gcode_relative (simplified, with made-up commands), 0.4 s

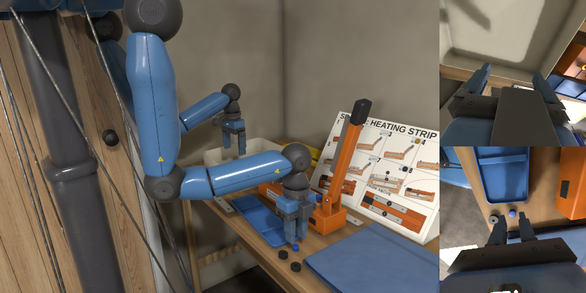R 344 -337 826, 0 0 -100, 100 -6 0, 28. L 478 134 913, 0 0 -100, 0 -100 0, 94. Base. Camera -166 -844 1347, 48 81 -34, 84 -53 -8

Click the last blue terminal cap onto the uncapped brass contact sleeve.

T1 G91 G1 X0.2 Y0.0 Z-26.8
